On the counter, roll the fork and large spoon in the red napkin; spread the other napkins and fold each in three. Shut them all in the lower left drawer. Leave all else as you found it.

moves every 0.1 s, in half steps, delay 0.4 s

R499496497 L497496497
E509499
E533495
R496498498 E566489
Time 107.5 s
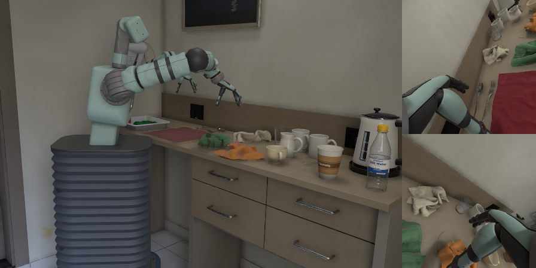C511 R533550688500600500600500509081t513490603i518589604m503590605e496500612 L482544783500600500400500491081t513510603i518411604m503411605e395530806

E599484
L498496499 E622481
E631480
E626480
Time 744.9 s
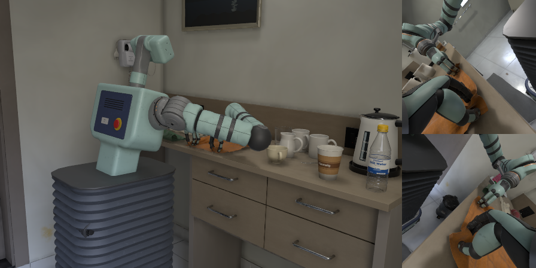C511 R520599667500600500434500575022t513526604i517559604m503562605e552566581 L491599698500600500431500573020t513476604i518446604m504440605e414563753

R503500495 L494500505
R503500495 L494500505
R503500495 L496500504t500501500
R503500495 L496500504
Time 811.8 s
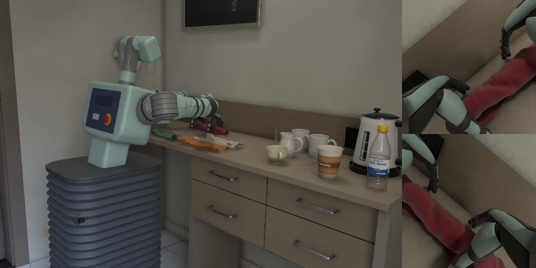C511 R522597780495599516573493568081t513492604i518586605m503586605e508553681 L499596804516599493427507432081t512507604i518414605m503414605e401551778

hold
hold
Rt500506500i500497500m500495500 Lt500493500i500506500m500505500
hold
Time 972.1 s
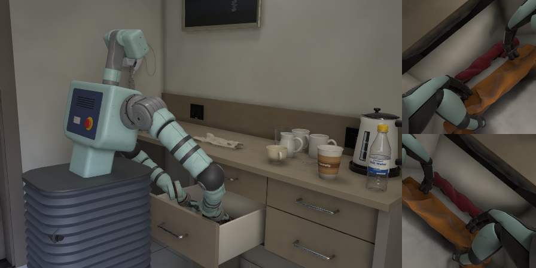C511 R525681635495598518573491567047t513509604i518569605m503569606e510594554 L502681661518598494427509432047t513491605i518432606m503431605e420604681

R494464500501500499500 L493462498e496496525
R494460500 L493460498e493498522
R493456498 L493456498500500497500e492498518
R490454498501500499500 L493456498e491498516
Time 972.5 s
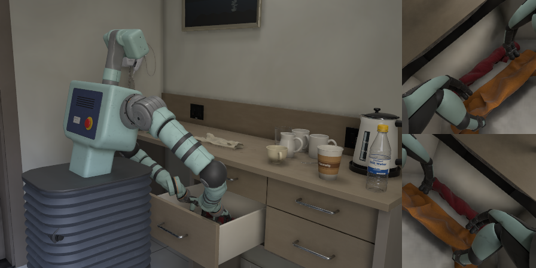C511 R524676635495598518573491567047t513509604i518569605m503569606e511591552 L501676660518598494427509432047t513491605i518432606m503431605e419603683

R492456497 L490458498501500499500e494498514
R493466498 L493466498
R496476501 L496476498
R497486500 L497486500
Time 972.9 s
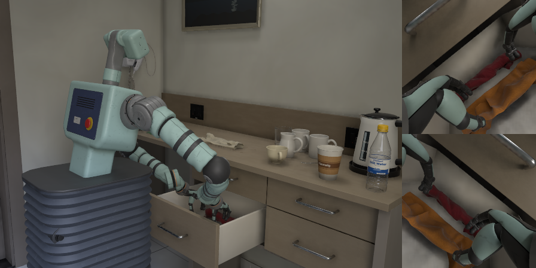C511 R523667635496598519573490567047t513509604i518569605m503569606e513587549 L500667660519598494427510432047t513491605i518432606m503431605e417603689

hold
hold
hold
hold
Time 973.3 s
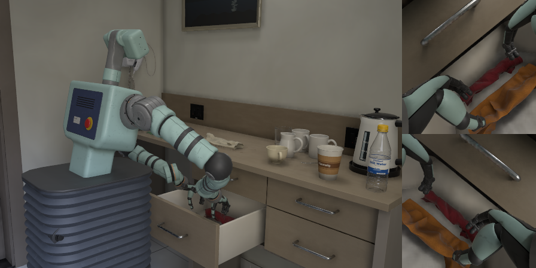C511 R522661634496598520573490567047t513509604i518569605m503569606e515582546 L499661660519598494427510432047t513491605i518432606m503431605e415603691

hold
R499496501
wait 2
R497492500t500498500i500502500m500502499 L497492500t500502500i500497500m500498500
R496486501t500492500i500507500m500508499 L496486501t500508500i500491500m500492500
R494474500499498499500t500488500i500511500m500512500 L493476501501502501500t500512500i500488500m500488500
R492464499 L490464501
R490452501497498500500t500494500i500506500 L487452501500502503500
R487442501496496498500 L486442502500504503500e496492520
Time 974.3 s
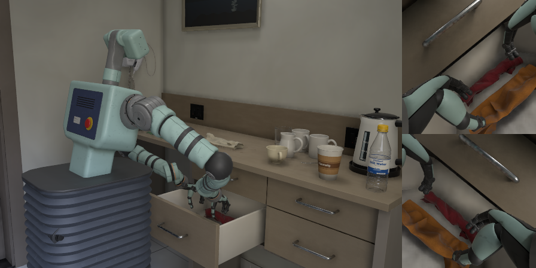C511 R522660634496598520573490567049t513509604i518570605m503570605e515582546 L499660660519598495427511432048t513491605i518430606m503430605e415603691

R485432498496494498500e521454497 L483432502501504504500e497490521
R483426499496496498500e523450499 L480426502501504504500e496494517
R482424500494496500500 L481424503501504504500e495496512
R480424504494494500500 L477426507502504506500e497496511
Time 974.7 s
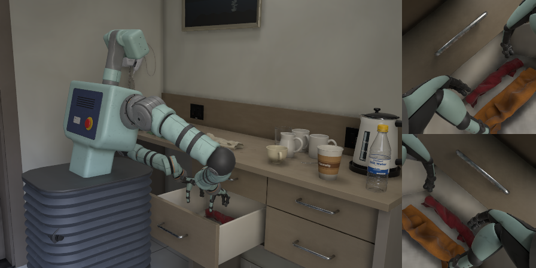C511 R520650634496598517572490569071t513498604i518581605m503581605e518576545 L496650660517598494425509434071t513503605i518419606m503419605e413602695

R472426514496494501500 L471428515502506506500
R466432525496496501500 L466432525501506504500
R460434533494496500500 L460436533501504504500
R454436538494496500500 L455438537500504506500e479498521
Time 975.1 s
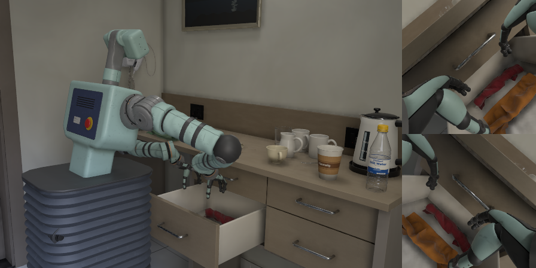C511 R517634634497599514569492572071t513497604i518581605m503581605e522565545 L492634661513599495423507437071t513503605i518419606m503419605e412601698

R454436541493496501500 L457438539501504507500e482496522
R455436540493496501500 L457438539501504507500e483496517
R458432540494494500500 L458434540501502504500e486496515
R461436540494494500500m501504499 L461436540501504507500e494494511
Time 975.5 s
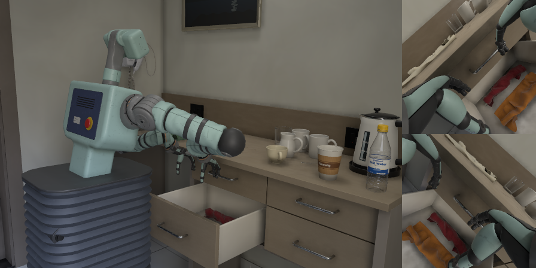C511 R510621640496599510567495574071t513497604i518581605m503581605e525563549 L485621667510599495420505440071t513503605i518419606m503419605e408602701

R469438538494494500500m501503499 L470438535501506507500m500498500e506482519
R475438533493492498500 L479438527502506506500e516452548
R481438527493492498500m500501500 L483438526504506507500m500500499e521418575
R487440528494494500500 L487440528502506509500m500501500e516400582
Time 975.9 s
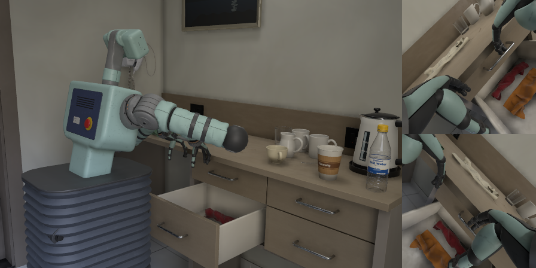C511 R499606649495600505564499577071t513497604i518581605m503581606e530563568 L474606676505600495418501443071t513503605i518419606m503419605e404601706

R501448534496494498500 L502450533501506507500e509410564
R517458541496494498500 L518460538501504504500e503434540
R533472546 L536470546501502504500
R545480551497498500500 L548478551500502503500
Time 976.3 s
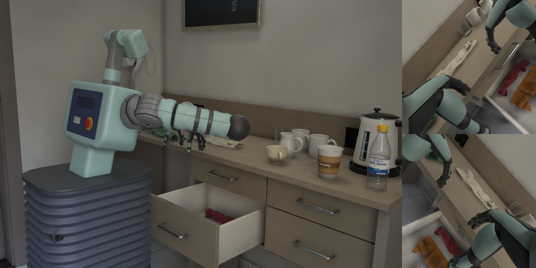C511 R495593656496600500560503580072t513497604i518581605m504582605e532554581 L470593683500600497415498447071t513503605i518419606m504419605e407585720

R552484553 L551484551501502501500
R552486553 L551486551e519512483
R551492551 L549492550e520514480
R551498548500498497500 L549500550e520512480
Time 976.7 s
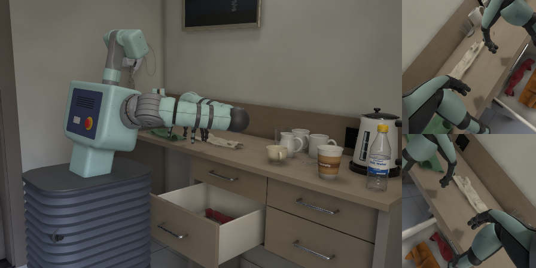C511 R502587666497600496557505582071t513497604i518581605m504582605e532551587 L478587693496600497414495450071t513503605i518419606m504419605e409576725

R551504546 L550504547
R548508545501500499500 L550506544501502499500
R546510542 L546510542
R543510539 L542514538
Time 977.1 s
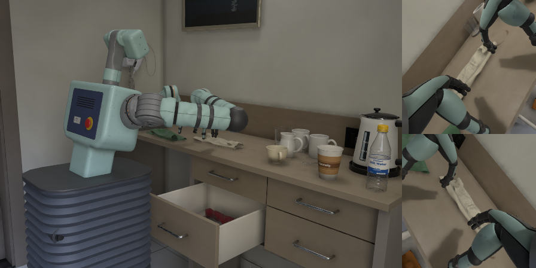C511 R514585678497600495556506582071t513497604i518581605m504582605e531552593 L489585705495600497414495450071t513503605i518419606m504419605e413577722

R534514529 L532514530
R523516520 L523516523
R516514515 L515516514
R512512511 L511512509
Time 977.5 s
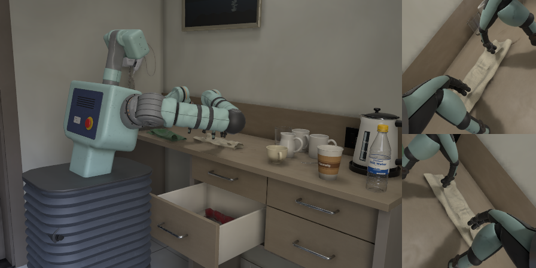C511 R525588688497600495556506582071t513497604i518581605m504582605e530555598 L500588714495600497413494451071t513503605i518419606m504419605e417576720

R505508506 L505508506
R503502503 L501504504
hold
hold
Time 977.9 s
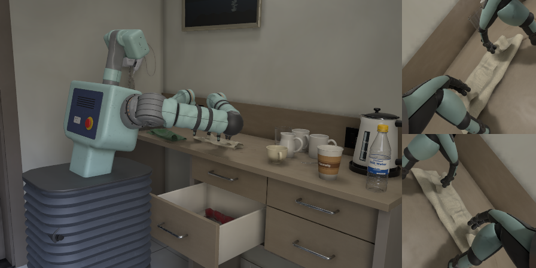C511 R530591692497600495556505582071t513497604i518581605m504582605e528557601 L505591718495600498413495451071t513503605i518419606m504419605e419576719

L499496499
hold
hold
hold
hold
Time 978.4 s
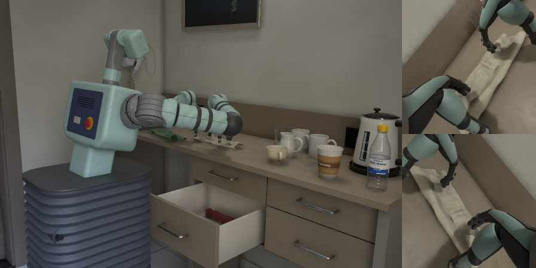C511 R530592692498600496556505582071t513497604i518581605m504582605e528558601 L505592719496600498413495451071t513503605i518419606m504419605e419576718

R497498497
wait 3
R497502500 L497502500
R497508500 L497508500
R497512500 L497512500
R497514500 L499512501
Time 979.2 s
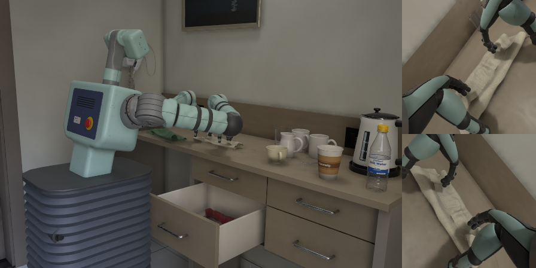C511 R530592692497600496556505582071t513497604i518581605m504582605e528558601 L505592719496600498413495451071t513503605i518419606m504419605e419576718

R499512499 L499512501
R499510499 L497510500
R499508499 L497506497
R499504499 L497504497
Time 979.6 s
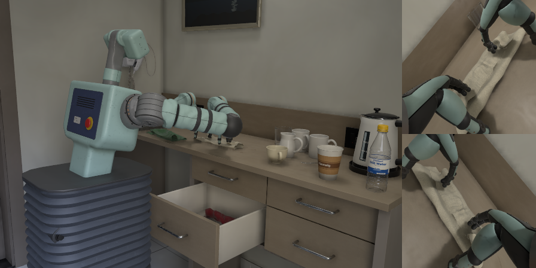C511 R530595692497600496556505582071t513497604i518581605m504582605e528559601 L505595719496600498413495451071t513503605i518419606m504419605e418577718

L497502500
hold
Rm500499500
hold
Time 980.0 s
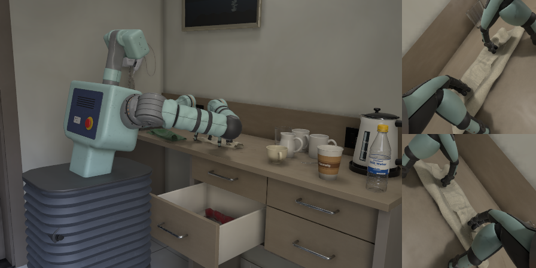C511 R530598692497600496556505582071t513497604i518581605m504582605e528561601 L505598719496600498413495451071t513503605i518419606m504419605e417579718

R496498498 L497496497
R495498497 L496496496
R492496494 L492496494
R487496488 L485496489
R481498482 L480496483
R477498480 L477496480
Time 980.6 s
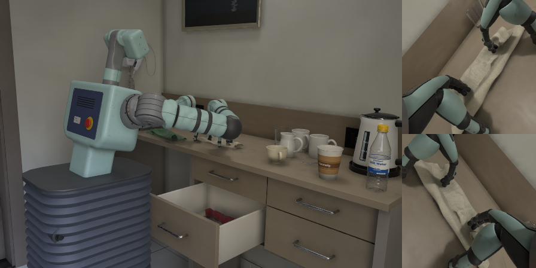C511 R530598692498600496556505582071t513497604i518581605m504581605e528561601 L505598719496600498413495451071t513503605i518419606m504419605e417579718

R476496479 L477498477
R474498477 L476498476
R474498477 L474496477
R476496479 L476496479
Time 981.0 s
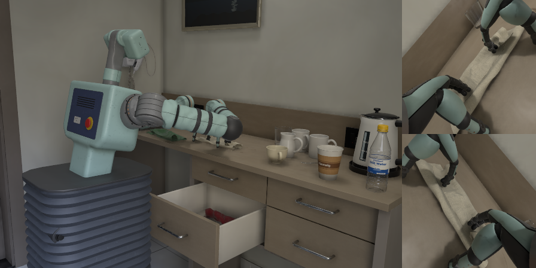C511 R527598689498600496556505582071t513497604i518581605m504581605e528561598 L502598717496600498413496451071t513503605i518419606m504419605e415581718

R476496479 L476498479
R476498479 L476498479
R476498479 L476496479
R474496477 L474496477
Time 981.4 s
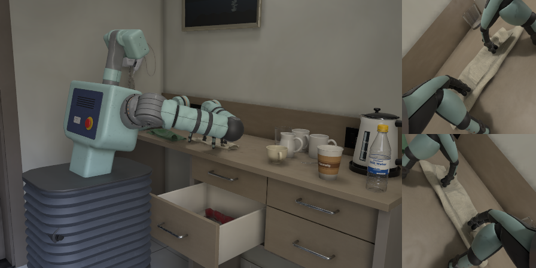C511 R522598685498600496556505582071t513497604i518581605m504581605e529561595 L498598712496600498413496451071t513503605i518419606m504419605e413583718

R474496477 L474498477
R476498479 L476498479
R476498479 L476496479
R476496479 L476496479
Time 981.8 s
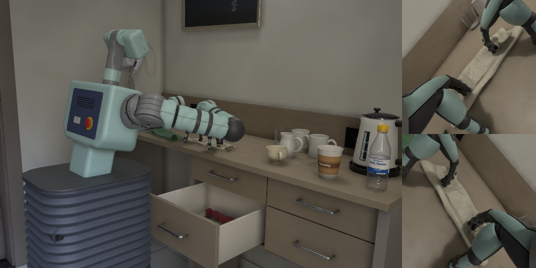C511 R517598680498600496556505582071t513497604i518581605m504581605e530561592 L492598707496600498413496451071t513503605i518419606m504419605e409585718

R476496479 L476496479
R477498480 L479498479
R478498482 L480498480
R485498486 L485496486
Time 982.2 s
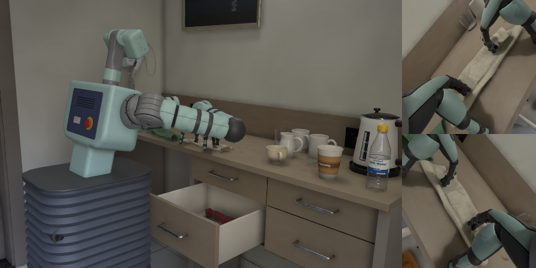C511 R512598675498600496556505582071t513497604i518581605m504581605e530561589 L487598703496600498413496451071t513503605i518419606m504419605e407587718

R491498492 L491496492
hold
L496498498
R499496499
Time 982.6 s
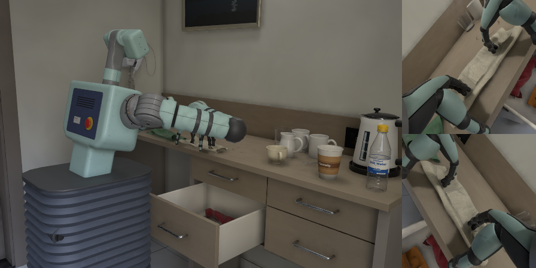C511 R507598672498600496556505582071t513497604i518581605m504581605e531561588 L483598699496600498413496451071t513503605i518419606m504419605e406588718

hold
Rm499500500
R496498498
R493498495501500499500 L495496497
R491498492503500497500m501500500 L489498491502500496500
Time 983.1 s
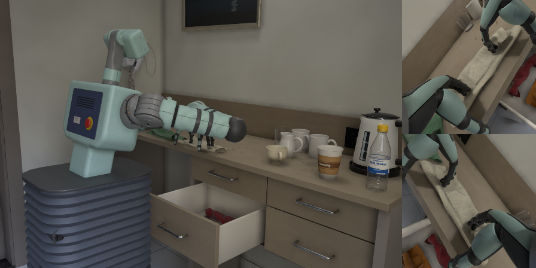C511 R507598671498600496556505582071t513497604i518581605m504581605e531560588 L482598698496600498413495451071t513503605i518419606m504419605e405588718

R485500486506500495500m501500500 L484500485503498492500e488520489
R480502483510502494500 L481502482506498489500
R478502482512502492500 L480502480508500488500
R480504480512502492500 L477502480506500489500
R480504483512502492500 L478502482508498488500
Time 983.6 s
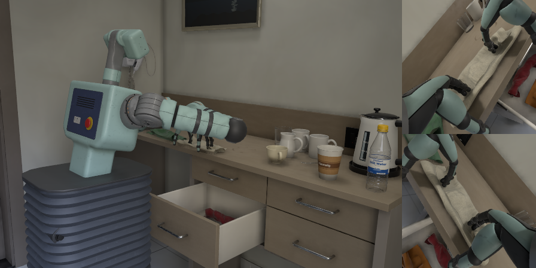C511 R505598669500600498557502582071t513497604i518581605m504581605e531561587 L480598696499600499413499450071t513503605i518419606m504419605e404590718

R481502485513502491500 L481504482509498486500
R481504485515502490500 L481504482508498485500
R481506485513502488500 L481504482508498485500
R481504485513502488500 L481504482509498484500
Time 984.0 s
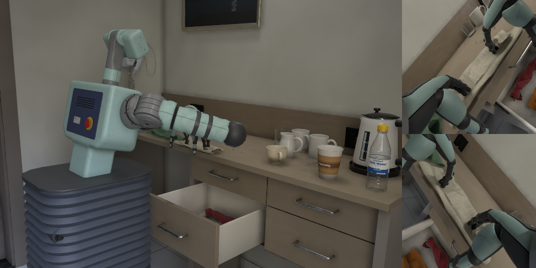C511 R501600666506600508558490581071t513497604i518581605m504581605e530565583 L476599692508600505414510450071t513503605i518419606m504419605e399595716

R484504488515502490500 L483504483509498484500
R489504491519502488500 L488502489511496482500
R493502495522504486500 L496502496513496478500
R497500500522504483500 L500500500513498475500e480488520
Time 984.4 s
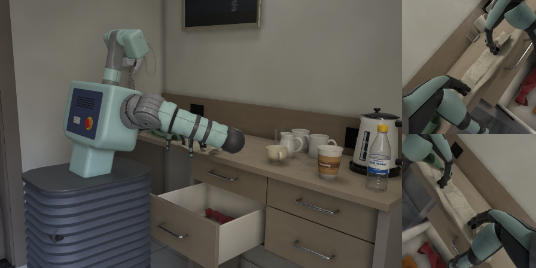C511 R497601663514597519557476578071t513497604i518581605m504581605e528571581 L473601689520597512417524449071t513503605i518419606m504419605e393598714

R500500503522502483500 L503500503514498477500
R501498504522502483500 L504500504516498475500
R503498503524502482500 L505498503516498475500
R504502504522502483500 L505500503514498477500
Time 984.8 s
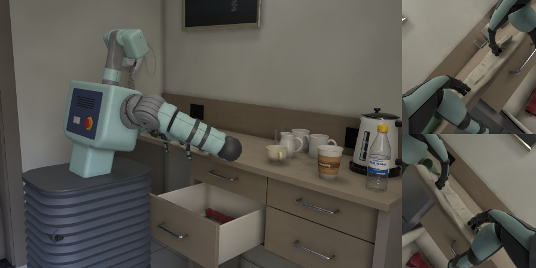C511 R496602662525591533556458572071t513497604i518581605m504581605e525578578 L472601688535591522424541451071t513503605i518419606m504419605e389598716

R502506506519502486500e496504498 L505504503514498480500e495488510
R504506507518502487500 L507506505512498481500
R504504507516502485500 L507506505512498481500
R505506506518502484500 L507508505512496481500
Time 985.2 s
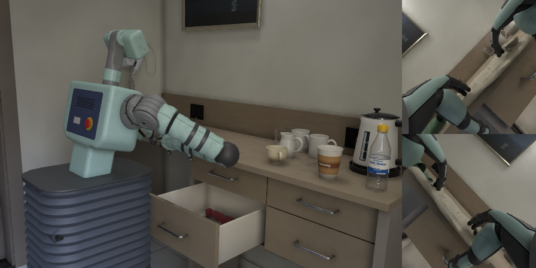C511 R498602664537580547550440562071t513497604i518581605m504581605e523582576 L474602689550580532434560455071t513503605i518419606m504419605e386597718

R505506506518502487500 L507506505511496482500
R501502504509502492500 L503502503508498491500
R500498500503502497500 L500498500503500497500
hold
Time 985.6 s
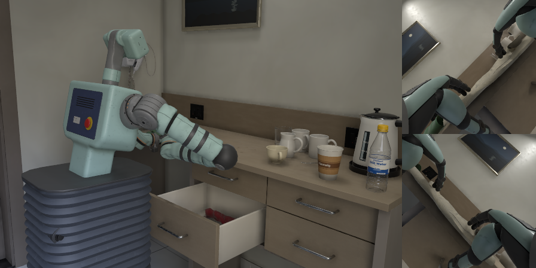C511 R499603666545570556545429554071t513497604i518581605m504581605e522583576 L476603691560570540443572460071t513503605i518419606m504419605e385596719

hold
R497498500 L503498503
R497500500501500499500 L507500505501500499500
R497504500503500497500 L510504505
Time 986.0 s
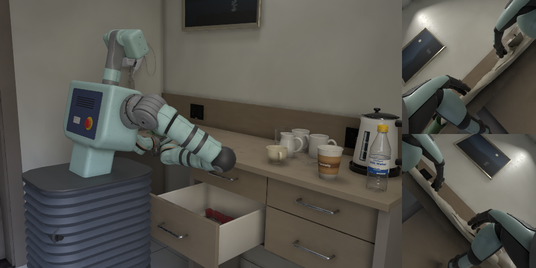C511 R500604666549564559542423549071t513497604i518581605m504581605e521585576 L477604691563564544448577463071t513503605i518419606m504419605e385597718

R497506500 L510504505500500497500
R497506500501500499500 L505506503502500496500
R499508499 L500508500e505496503
R499508499501500499500 L499508499
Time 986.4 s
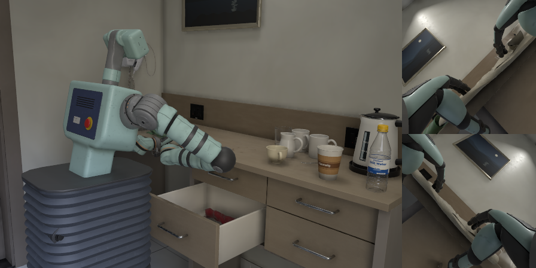C511 R500605667549563560541422548071t513497604i518581605m504581605e520586576 L478604692564563544449577463071t513503605i518419606m504419605e386596718

R500504500 L500506500501500499500
R499502499501500499500
hold
hold
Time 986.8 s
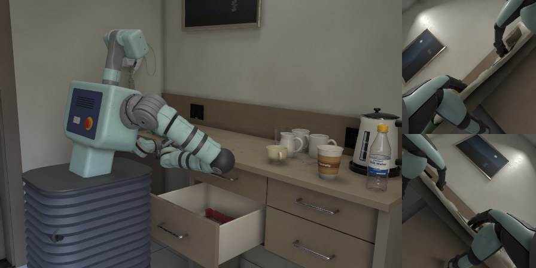C511 R500607667550562561540421547071t513497604i518581605m504581605e520587576 L479607693565562545450579464071t513503605i518419606m504419605e387596718

hold
R500496500t500506500i500495500m500495500 Lt500496500i500503500m500505500
R499494499
R499494499t500506500i500495500m500495500 L499494499
R499494499t500506500i500494500m500495500e505492506 L497492497t500497500i500503500m500505500
R497494500t500506500i500494500m500495500 L497492497t500497500i500503500m500505500
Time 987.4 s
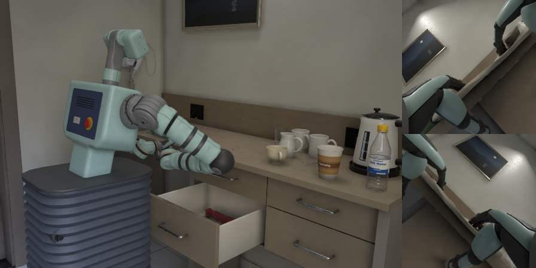C511 R500607667550561561540421546071t513497604i518581605m504581605e520587576 L479607693565561545450579464071t513503605i518419606m504419605e387596718

R497492500t500506500i500494500m500495500 L497494497m500505500
Rt500505500i500494500m500495500 L496494496t500497500i500503500m500505500
R500492500t500505500i500494500m500495500 L496492496t500497500i500503500m500505500
R499492501t500505500i500494500m500495500 L496492498i500503500m500505500
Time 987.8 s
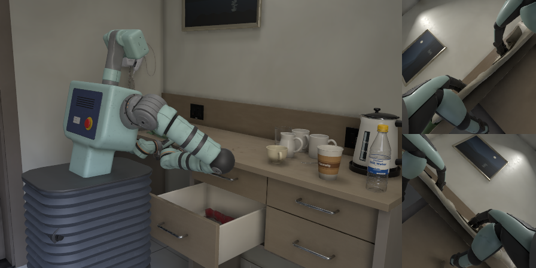C511 R500607666550561561540421546059t513505604i518576605m504576605e520586576 L479606693565561545450579464062t513498605i518423606m504425605e387596718

R497494500i500494500m500495500 L496492498t500497500i500503500m500505500
R497494500501500499500t500504500i500495500m500495500 L497494497501500499500t500497500i500503500m500505500
R499492499t500503500i500495500m500495500 L497494497i500503500m500505500
R499492499t500503500i500495500m500495500 L497492497t500497500i500504500m500506500
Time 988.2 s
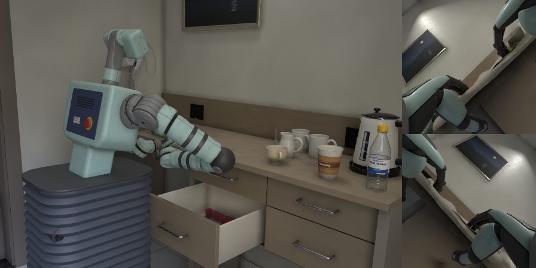C511 R500606667550561561540421546049t513510604i518571605m504572605e520586576 L479605692565561545450579464055t513496605i518426606m504429606e387596718

R497492500t500503500i500495500m500495500 L497492497t500497500m500506500
R497492500t500503500i500495500m500495500 L497492497t500497500i500504500m500506500
R500492500t500504500i500495500m500495500 L497492497t500496500i500505500m500506500
R500492500i500495500m500495500 L497492497t500496500i500505500m500506500
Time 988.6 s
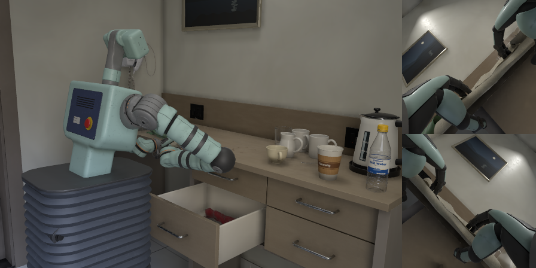C511 R499605667551561561540420546039t513515604i518566605m504567605e520586577 L478605692565561545451579464048t513493605i518429606m504434606e386596718

Rt500504500i500495500m500495500 L496492496t500496500i500506500m500506500
R497494500t500504500i500495500m500495500 Lt500495499i500507499m500507499
R497492500501500499500t500504500i500495500m500495500 L497494497501500499500t500495499i500507499m500507499
R499492499t500504500i500495500m500494500 L497492497t500495500i500506500m500507499
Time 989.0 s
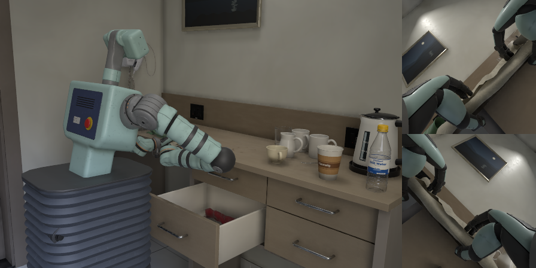C511 R499603667551561561540420546031t513518604i518561605m504561605e520586577 L478603691565561545451579465040t513489605i518434606m504440606e387596718

R499492499t500504500i500495500m500494500 L497492497t500496500i500504500m500506499
R499492499t500504500i500494500m500494500 L497492497t500496500i500504500m500506499
R497492500t500504500i500494500m500494500 Lt500495500i500505500m500506500
R497492500t500504500i500494500m500494499 L499492499t500495500i500505500m500505500
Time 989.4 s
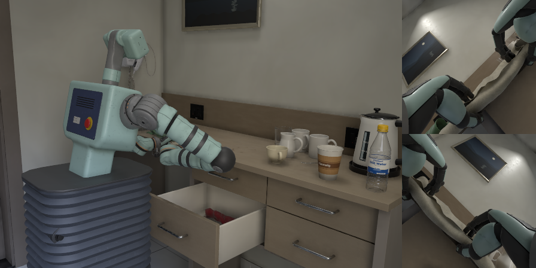C511 R499602667551560562539420545020t513522604i518555605m504555606e521585577 L478602691566560545451580465026t513483604i518442605m504446606e387597718

Rt499504500i500494500m500493499 Lt500495500i500505500m500506499
R499494499t499505500i500493499m500494499 L499494499t500495500i500505500m500507499
R499494499t500505500i500493499m500494500 Lt500495500i500505500m500506499
R497496497t500505500i500493498m500494499 L496496498t500495500i500505500m500506499
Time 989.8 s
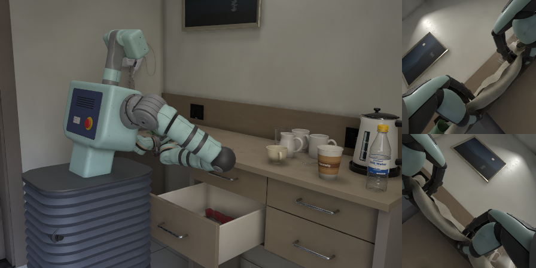C511 R499601667551560562539420545010t513527605i518549606m504549606e521585577 L478601690566560545451580465016t513479604i518448605m504452606e387597718

Rt500507500m500493499 L495498497t500495500i500506500m500505499
R496498498t500508499i499494498m500496498 Lt499495500i500506500m500502499
Rt501508497m500495497 Lt500494500i500506499
Rt501514495i498491497m500492496 Lt500493499i500506498
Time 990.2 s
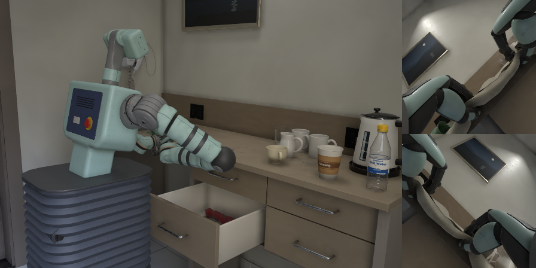C511 R499600667551560562539420545002t513530605i518544606m504545607e521585577 L478600690566560545451580465006t513473605i518453606m503456606e387597718

Rt502518493i498488495m500491496 Lt500492499
Lt500492499i500502499
R500500500t502518494 Lt500494498i499504499m501504498
Lt500489496i499508497m501507497
